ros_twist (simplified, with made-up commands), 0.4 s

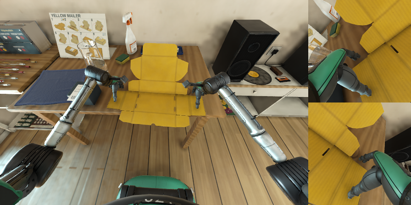R 555 -201 782, -6 -5 -100, 100 -5 -6, 96, tips 15 -8 124, 24 102 125, 6 104 125, -10 40 67, -21 39 60. L 582 237 779, -7 6 -100, -100 6 7, 96, tips 15 9 124, 24 -103 125, 6 -104 126, -10 -40 66, -21 -39 59. Base. Head 3 43. Camera 147 4 1260, 61 4 -79, 5 -100 -1

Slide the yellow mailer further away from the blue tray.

right_twist: {linear: {x: -0.002, y: 0.002, z: -0.011}, angular: {x: 0.00, y: 0.00, z: 0.00}}
right_gripper: {position: 0.095}
right_thumb: {thumb_x: 0.000, thumb_y: 0.000, thumb_z: 0.000}
right_index: {index_x: 0.000, index_y: 0.000, index_z: 0.000}
right_middle: {middle_x: 0.000, middle_y: 0.000, middle_z: 0.000}
right_ring: {ring_x: 0.000, ring_y: 0.000, ring_z: 0.000}
right_little: {little_x: 0.000, little_y: 0.000, little_z: 0.000}
left_twist: {linear: {x: 0.001, y: 0.000, z: -0.008}, angular: {x: 0.00, y: 0.00, z: 0.00}}
left_gripper: {position: 0.096}
left_thumb: {thumb_x: 0.000, thumb_y: 0.000, thumb_z: 0.000}
left_index: {index_x: 0.000, index_y: 0.000, index_z: 0.000}
left_middle: {middle_x: 0.000, middle_y: 0.000, middle_z: 0.000}
left_ring: {ring_x: 0.000, ring_y: 0.000, ring_z: 0.000}
left_little: {little_x: 0.000, little_y: 0.000, little_z: 0.000}
cmd_vel: {linear: {x: 0.000, y: 0.000}, angular: {z: 0.000}}
head: {pan: 0.00, tilt: 0.00}
